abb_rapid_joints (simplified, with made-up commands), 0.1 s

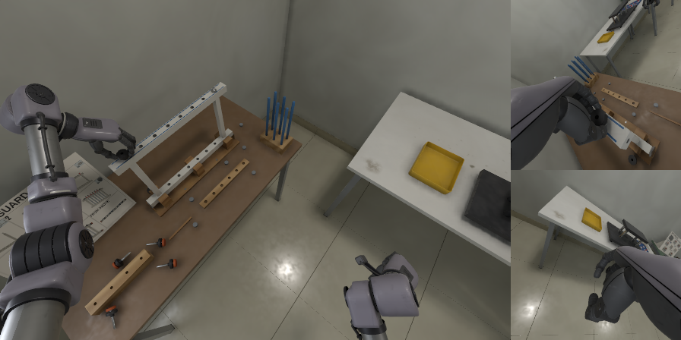R joints -29 5 131 -29 -86 66, 263 -379 205, 0 0 -100, 42 -91 0, 17, tips 15 24 109, 23 69 110, 5 44 74, -11 40 66, -27 37 60. L joints 59 19 51 48 -104 -72, 650 347 365, 1 0 -100, -31 95 -1, 29, tips 15 -25 124, 22 -69 126, 5 -68 125, -12 -42 56, -28 -40 51. Torso joints 546. Base. Head -6 60. Camera 227 -7 923, 50 -6 -87, -11 -99 0
T_ROB_R: MoveAbsJ [-29.3,5.4,130.6,-29.4,-86.4,66.4], v10, fine, tool0;
T_ROB_R: g_MoveTo 17.0;
T_ROB_R: Set_thumb [15.2,24.1,108.5];
T_ROB_R: Set_index [22.9,68.6,109.7];
T_ROB_R: Set_middle [5.0,43.6,73.9];
T_ROB_R: Set_ring [-11.3,40.0,66.1];
T_ROB_R: Set_little [-27.0,37.4,59.7];
T_ROB_L: MoveAbsJ [59.3,18.5,51.5,48.4,-103.6,-72.4], v10, fine, tool0;
T_ROB_L: g_MoveTo 29.0;
T_ROB_L: Set_thumb [15.2,-24.6,124.4];
T_ROB_L: Set_index [22.4,-69.1,125.6];
T_ROB_L: Set_middle [5.0,-68.0,125.5];
T_ROB_L: Set_ring [-11.7,-42.1,55.8];
T_ROB_L: Set_little [-27.7,-40.0,51.0];
Set_torso [546.1];
Set_base [0.0,0.0,0.0];
Set_head [-6.4,59.9];

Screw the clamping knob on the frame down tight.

T_ROB_R: MoveAbsJ [-29.3,5.5,130.6,-29.3,-86.5,66.4], v10, fine, tool0;
T_ROB_R: g_MoveTo 17.2;
T_ROB_R: Set_thumb [15.1,24.2,108.5];
T_ROB_R: Set_index [23.0,67.9,109.6];
T_ROB_R: Set_middle [5.0,44.0,74.2];
T_ROB_R: Set_ring [-11.3,39.9,66.2];
T_ROB_L: MoveAbsJ [49.0,19.5,70.0,46.1,-97.0,-48.9], v800, fine, tool0;
T_ROB_L: g_MoveTo 35.7;
T_ROB_L: Set_thumb [15.2,-19.6,124.4];
T_ROB_L: Set_index [23.4,-74.1,125.6];
T_ROB_L: Set_middle [5.0,-73.0,125.5];
T_ROB_L: Set_ring [-11.7,-42.1,57.8];
T_ROB_L: Set_little [-27.7,-39.0,52.0];
Set_base [0.1,0.2,0.0];
